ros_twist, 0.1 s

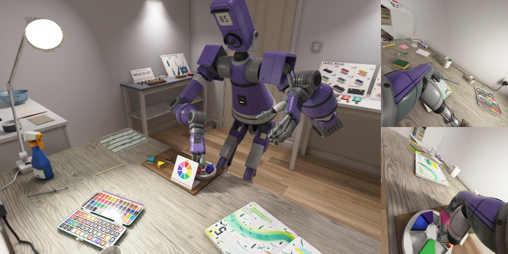R 505 72 799, 10 9 -99, 76 64 13, 15, tips 17 26 107, 17 67 108, 6 45 63, -10 43 56. L 484 325 1057, 47 -62 -62, -69 -70 18, 96, tips 15 12 123, 21 -106 124, 4 -106 125, -13 -107 122. Base. Camera 1134 571 1342, -69 -61 -40, -66 75 -1

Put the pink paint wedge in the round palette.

right_twist: {linear: {x: 0.012, y: 0.068, z: -0.041}, angular: {x: 0.00, y: -0.06, z: 0.24}}
right_gripper: {position: 0.000}
right_thumb: {thumb_x: 0.000, thumb_y: 0.000, thumb_z: 0.000}
right_index: {index_x: 0.000, index_y: 0.000, index_z: 0.000}
right_middle: {middle_x: 0.000, middle_y: 0.000, middle_z: 0.000}
right_ring: {ring_x: 0.000, ring_y: 0.000, ring_z: 0.000}
left_twist: {linear: {x: 0.000, y: 0.000, z: 0.000}, angular: {x: 0.00, y: 0.00, z: 0.00}}
left_gripper: {position: 0.096}
left_thumb: {thumb_x: 0.000, thumb_y: 0.000, thumb_z: 0.000}
left_index: {index_x: 0.000, index_y: 0.000, index_z: 0.000}
left_middle: {middle_x: 0.000, middle_y: 0.000, middle_z: 0.000}
left_ring: {ring_x: 0.000, ring_y: 0.000, ring_z: 0.000}
cmd_vel: {linear: {x: 0.000, y: 0.000}, angular: {z: 0.00}}
